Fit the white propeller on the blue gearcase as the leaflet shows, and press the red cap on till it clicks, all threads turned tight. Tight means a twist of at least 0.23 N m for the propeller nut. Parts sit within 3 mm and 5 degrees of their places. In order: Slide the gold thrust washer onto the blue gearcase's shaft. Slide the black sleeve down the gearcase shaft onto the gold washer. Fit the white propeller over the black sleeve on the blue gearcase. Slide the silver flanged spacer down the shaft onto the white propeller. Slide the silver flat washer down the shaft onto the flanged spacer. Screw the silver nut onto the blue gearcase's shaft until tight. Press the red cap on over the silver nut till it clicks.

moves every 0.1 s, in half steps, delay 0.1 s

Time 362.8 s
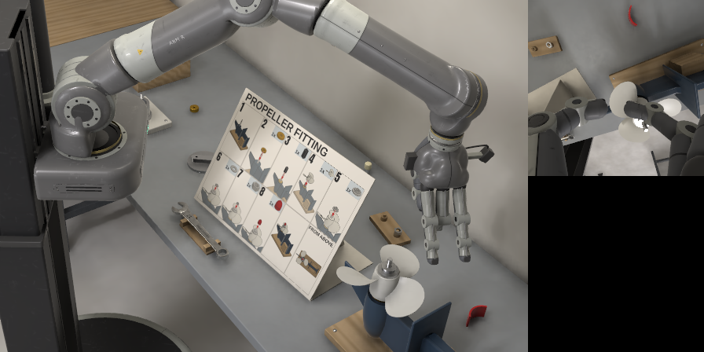C538 R588756548499600502521502402020t500477658i530625657m500520660r470625657e501668589

R516540570500466500500
R515540571500466500500
R515542571499466498500
R513542571499466498500
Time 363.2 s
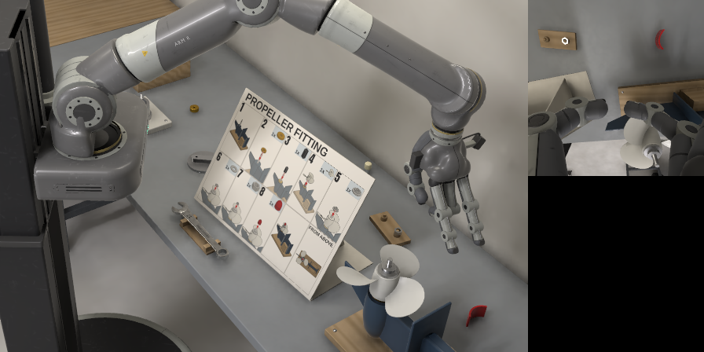C538 R592765564499600501546501411020t500477658i530625657m500521660r470625657e503670595

R509544572500464500500
R504546572500464500500
R501548573499466498500
R497550574501466498500e500510535
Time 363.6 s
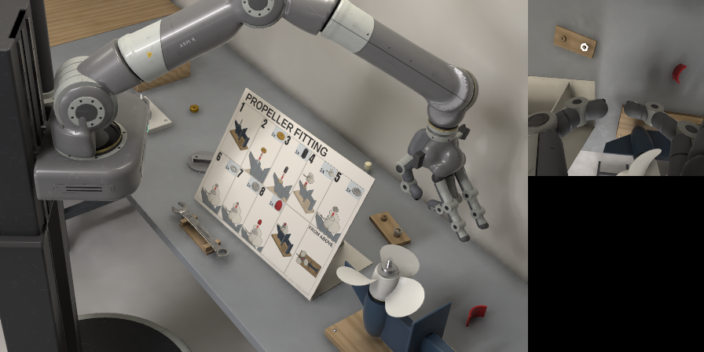C538 R594775580499600500569501427020t500477658i530625657m500521660r470625657e504673601

R494552573501466498500
R491552569500468500500
R490546564500472500500
R489536547499478498500
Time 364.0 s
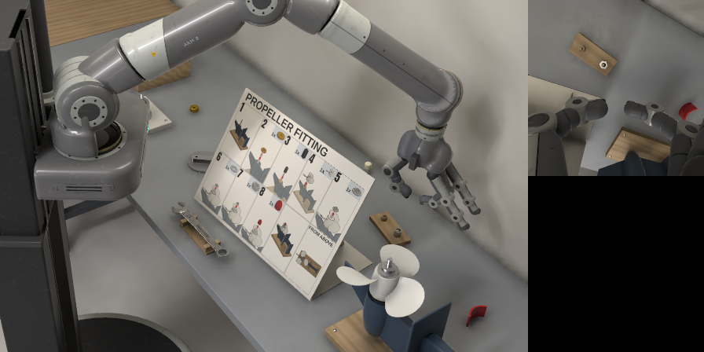C538 R593787596499600500585501448020t500477658i530625657m500521660r470625657e504676608

R491524534499486498500
R496512516500494500500
hold
R500500500502500499500
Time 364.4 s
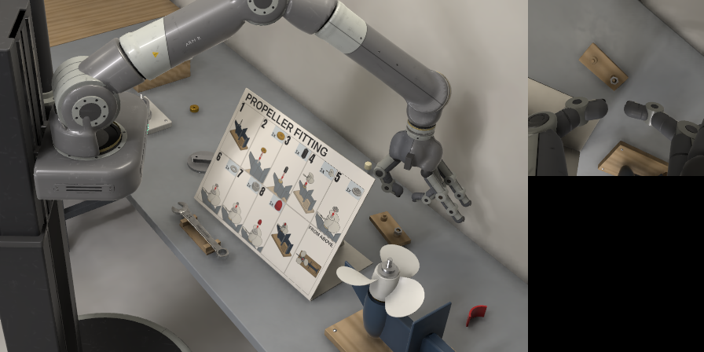C538 R591792604500600499591500458020t500477658i530625657m500521660r470625657e504677611

hold
R500498500500500500500
hold
R499502498
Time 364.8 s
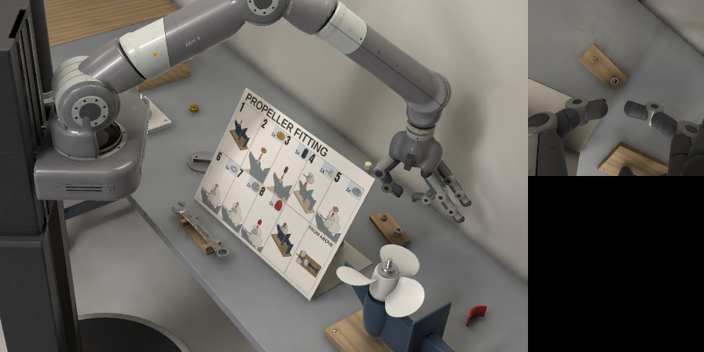C538 R591792604500600500591500458020t500477658i530625657m500521660r470625657e504677611

R498514499500494500500
R498530499500488500500
R499550498500482500500
R499562498500476500500
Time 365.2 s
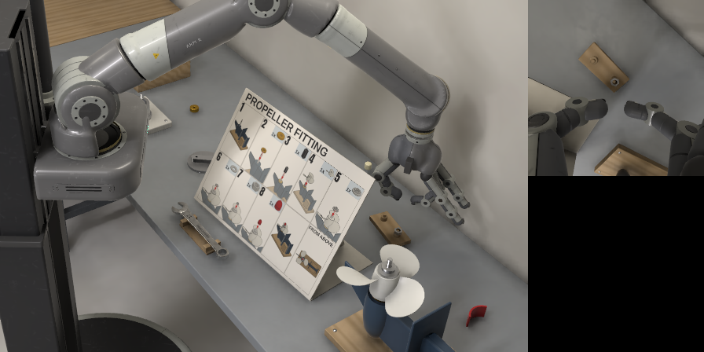C538 R591796604500600500593500462020t500477658i530625657m500521660r470625657e505679611

R498564499500474500500
R498560501500478500500
R500550500500486500500
R500538500499492498500
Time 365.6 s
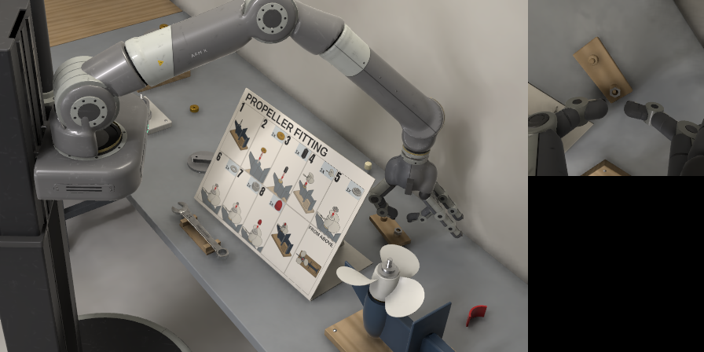C538 R591810604499600500598501480020t500477658i530625657m500521660r470625657e509686609

R500530500
R498526501
R500518500502500499500
hold
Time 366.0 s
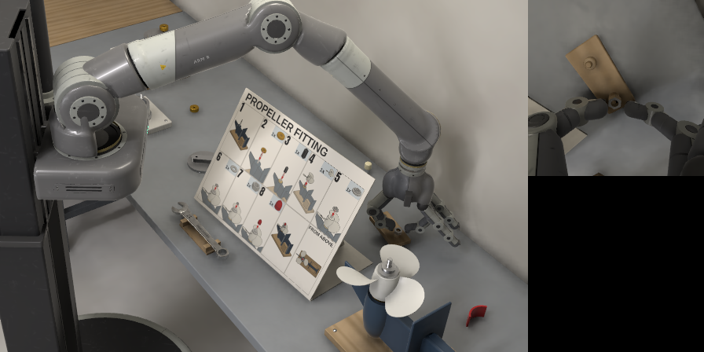C538 R591817604500600499599500483020t500477658i530625657m500521660r470625657e511690609

R500498500500500500500
hold
R500500500
Rt500504500m500496500
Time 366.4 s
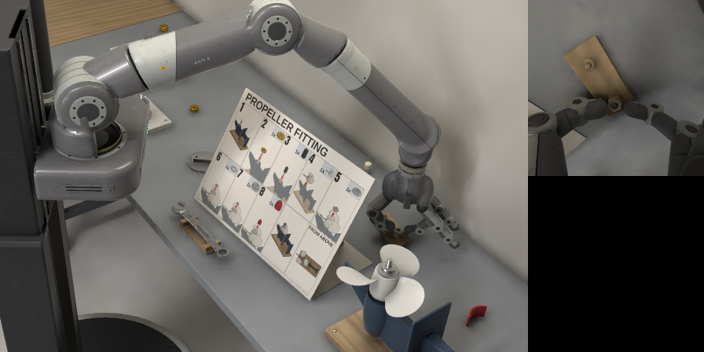C538 R591818604500600500599500484020t500477658i530625657m500521660r470625657e511691608

Rt500505500m500495500
Rt500505500m500495500
Rt500504500m500495500
Rt500499500m500499500
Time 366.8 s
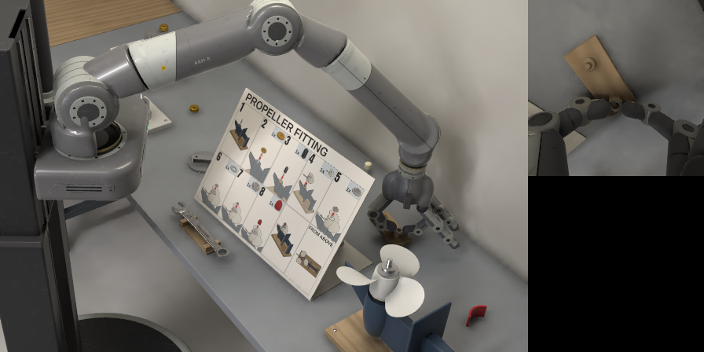C538 R591818604500600500599500484012t500481658i530625657m500517660r470625657e511691608

Rt500501499i500498502m500496498r500499501
Rt500501498i500494505m500495497r500496503
Rt500503498i500493506m500494497r500495505
Rm500496498r500495504
Rt500503498i500494505m500495498r500493506
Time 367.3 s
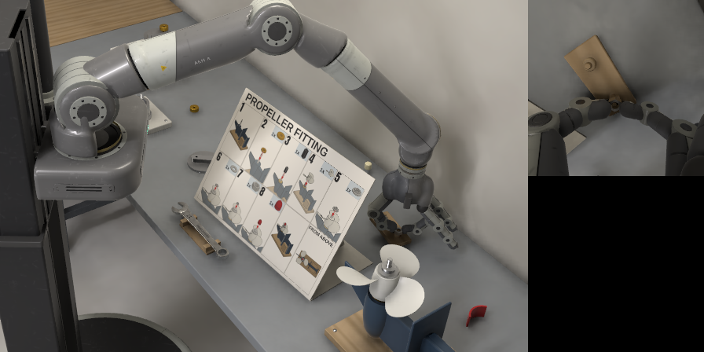C538 R591818604500600500599500484010t500481658i530620661m500514660r470621660e511691608

Rt500504498i500494505r500492506
R500500500i500494504m500494497
R500492500
R500484500t500506497i500497502m500492496r500494504
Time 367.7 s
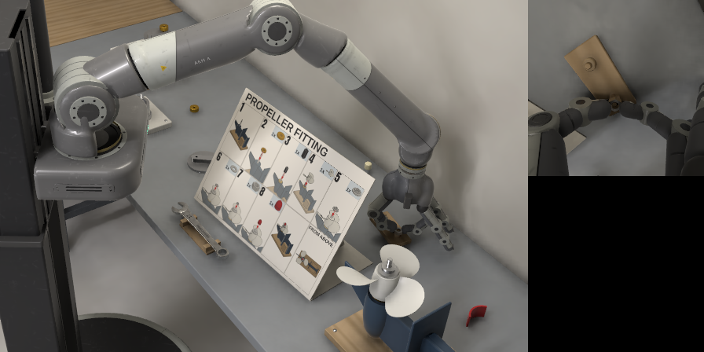C538 R591818604500600500599500484010t500481658i530613667m500514660r470612667e511691608

R500476500i500493504m500491496r500493505
R499470498i500492505r500492505
R500456494
R504440484500498500500i500493504
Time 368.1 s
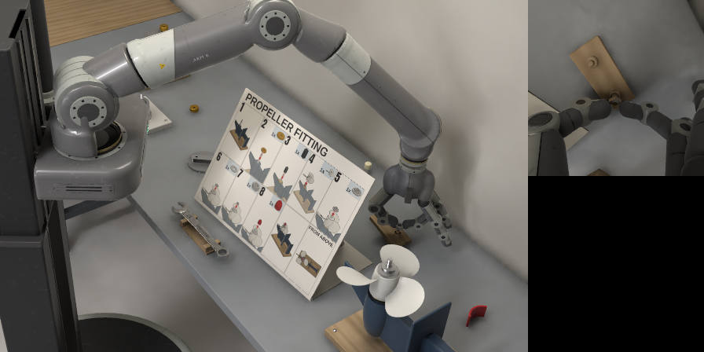C538 R591813604500600500599500484010t500482658i530606671m500514660r470606671e510687608

R508432458500496500500r500497501
R513434431501496502500
R517436416501494502500i500497501r500496502
R516438414500492500500r500495502
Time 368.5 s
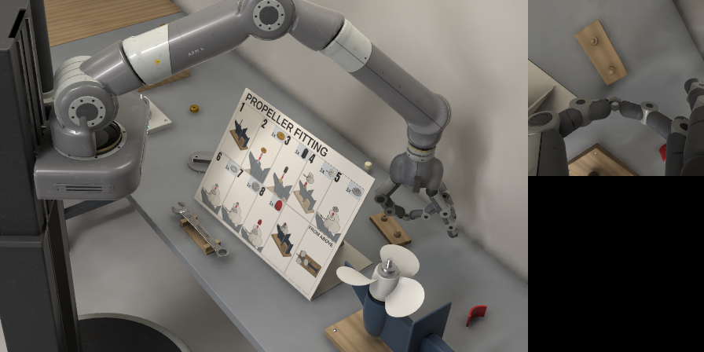C538 R592799595500600500599500486009t500482658i530600674m500514660r470601674e507680603

R508438414500492500500i500497501
R502436414500490500500i500497501r500496501
R494436414500486500500
R484436417500484500500
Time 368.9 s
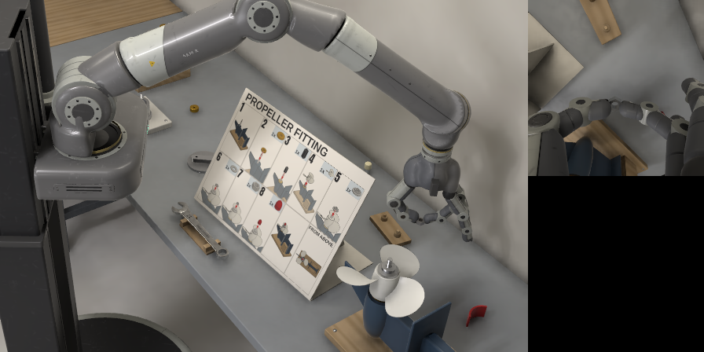C538 R595785576500600500600500493009t500482658i530596676m500514660r470595676e506675593

R472436421501484502500
R466438420499482502500
R462440421498480501500
R458442421500478500500
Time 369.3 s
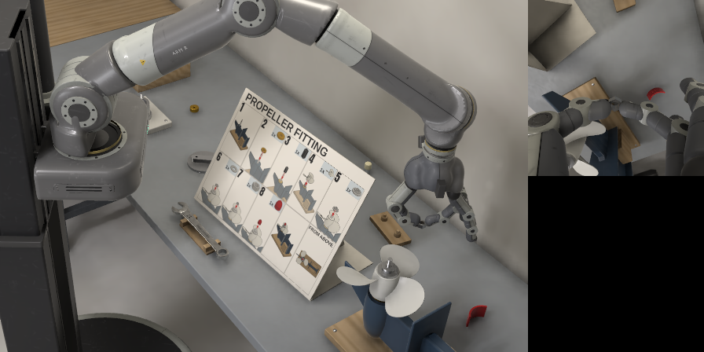C538 R589771557500600500600500506009t500482658i530595676m500514660r470594676e500667583

R453450418501480502500
R449462417499482502500
R450474421498484501500e472476475
R451482427500486500500e476482476
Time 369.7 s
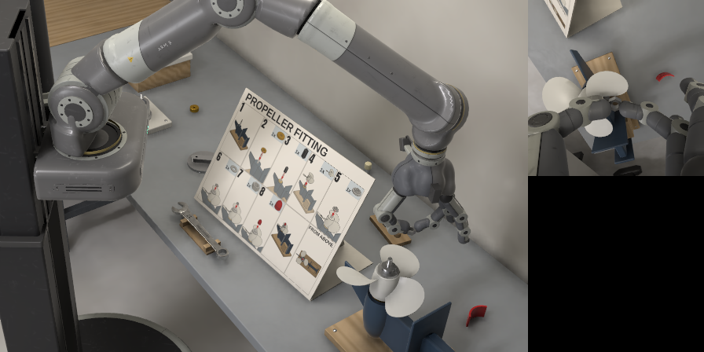C538 R579760539500600500598500522009t500482658i530595676m500514660r470594676e492658575

R460492443501490502500e483488478
R474498460
R488502481
R496500495498498501500
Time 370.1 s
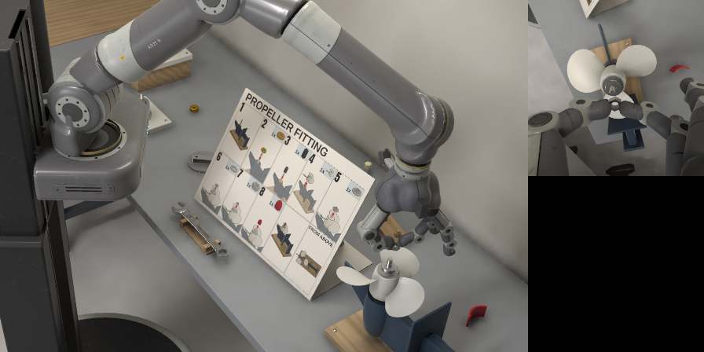C538 R570757526500600500596500529009t500482658i530595676m500514660r470594676e488655570

hold
R501498502500500500500
R501502502
R499514504
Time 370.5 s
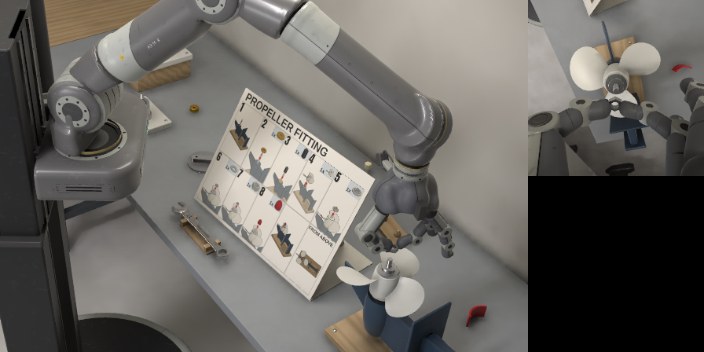C538 R570757526500600500595500530009t500482658i530595676m500514660r470594676e488655570

R500524506
R500524506502500499500
R499520502
R498518501499500498500
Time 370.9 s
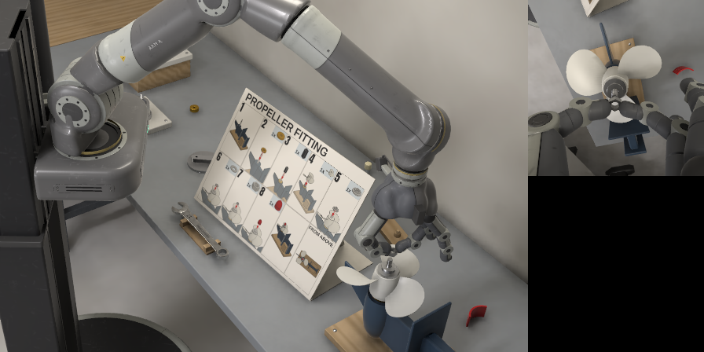C538 R570761527500600500595500530009t500482658i530595676m500514660r470594676e489656570

R500516500
R501514502
R500514500
R500514500
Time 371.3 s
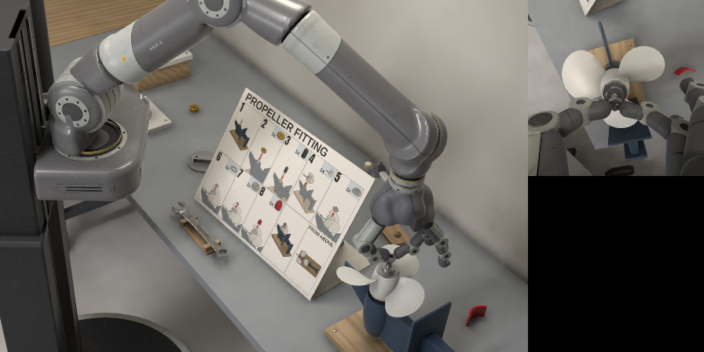C538 R570765527501600500595499530009t500482658i530595676m500514660r470594676e489656570

R500514500
hold
hold
hold
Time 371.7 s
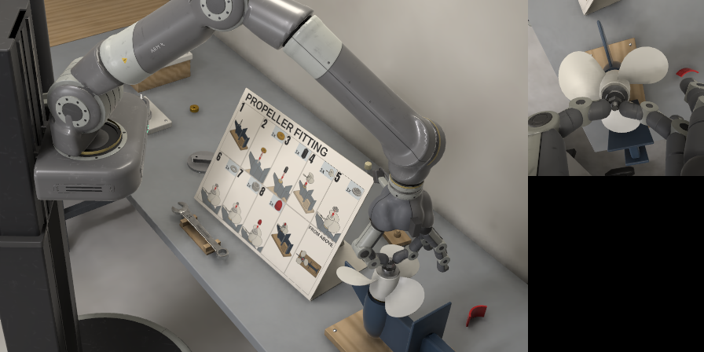C538 R569768527501600500595499530009t500481658i530595676m500514660r470594676e490657569

R500500500500522500500t500510494i500503499m500485491r500503499
R500500500500546500500t500516490m500477485r500504499
R500500500500574500500i500501500m500476484r500502500
R501500502500596500500t500517490i500498501m500475484r500499501
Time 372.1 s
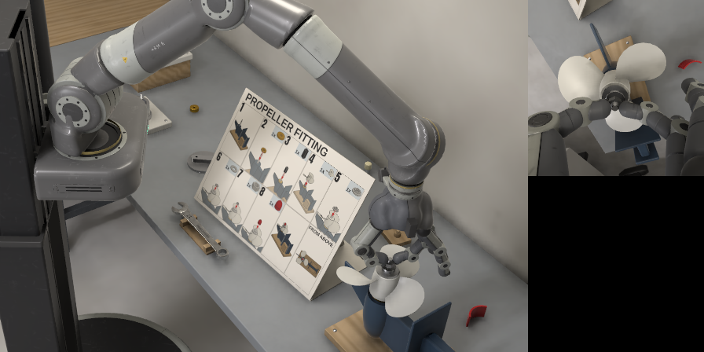C538 R569768527501600500599499513009t500482658i530597675m500514660r470597675e491658571

R501500502500604500500r500497501
R501500502500604500500
R501500502500606500500
R501500502500606500500
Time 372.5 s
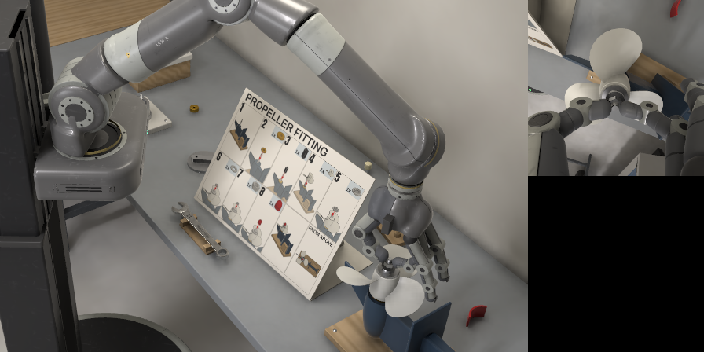C538 R569768526501600500580500440009t500482658i530596676m500514660r470595676e494659577

R502500501500606500500
R502500501500606500500
R503500503500606500500e520522540
R503500503498606501500
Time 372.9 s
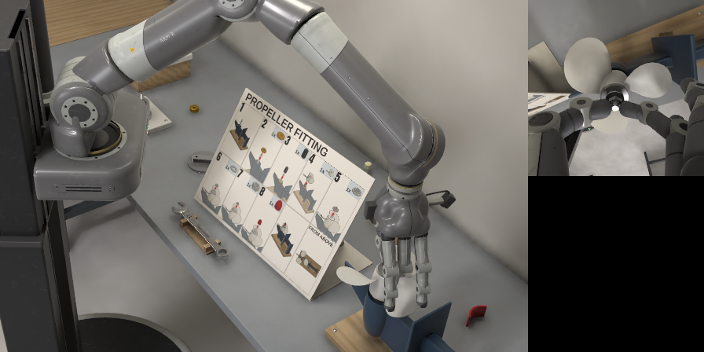C538 R569768526500600500510500401009t500482658i530596676m500514661r470595676e497662583

R502500501498604501500
R504500501500604500500
R504502501500606500500
R504502501500606500500
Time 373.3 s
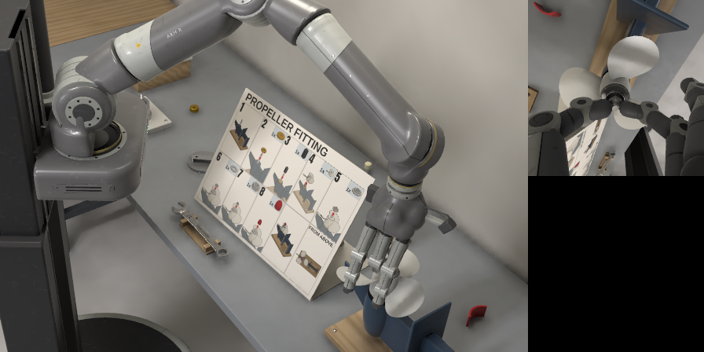C538 R569768527500600500434500425009t500482659i530596676m500515661r470595676e501668592

R504502501500604500500
R504502501500604500500
R504502499500606500500
R504502499500606500500e522548527
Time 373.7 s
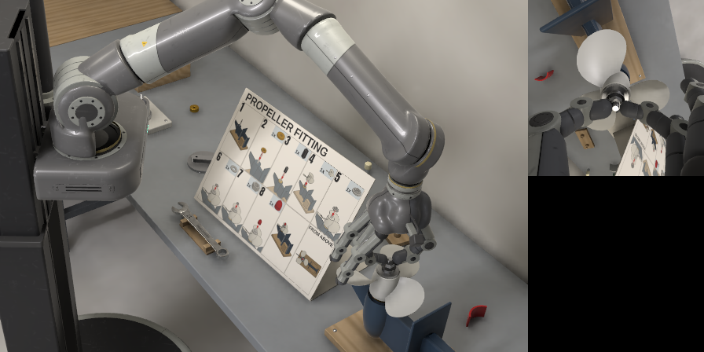C538 R569768527500600500400500497009t500483659i530596676m500515661r470595676e505675598

R504502499501606502500
R504502499501606502500t500512492i500499500m500479488
R504502499500606500500t500504497m500492496
R502502499500598500500t500499500i500501500m500501500
